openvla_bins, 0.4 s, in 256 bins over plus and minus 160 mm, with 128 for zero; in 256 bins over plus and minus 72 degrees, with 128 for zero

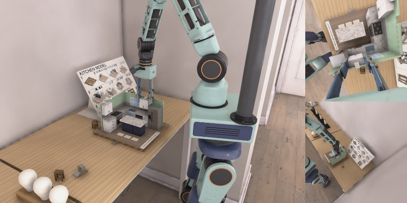R -41 -13 1248, -3 92 40, -87 -22 44, 53. Base. Camera 662, 1 -91 -41

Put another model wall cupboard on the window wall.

128 128 128 128 128 127 125 128 128 128
